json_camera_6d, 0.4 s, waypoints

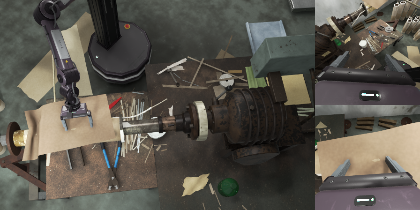R -379 103 1498, 4 78 63, -99 13 -10, 109. L 83 -575 1593, -28 88 37, -84 -42 35, 110. Camera 2060, 5 -33 -94
{"right": {"position": [-0.379, 0.103, 1.498], "rotation": [0.161, 0.617, -0.771, -0.986, 0.133, -0.099], "gripper": 0.109}, "left": {"position": [0.083, -0.575, 1.593], "rotation": [-0.467, 0.211, -0.859, -0.837, -0.418, 0.353], "gripper": 0.110}}

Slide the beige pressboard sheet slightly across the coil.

{"right": {"position": [-0.362, 0.114, 1.499], "rotation": [0.094, 0.623, -0.777, -0.996, 0.063, -0.070], "gripper": 0.109}, "left": {"position": [0.084, -0.575, 1.593], "rotation": [-0.467, 0.211, -0.859, -0.837, -0.419, 0.352], "gripper": 0.110}}
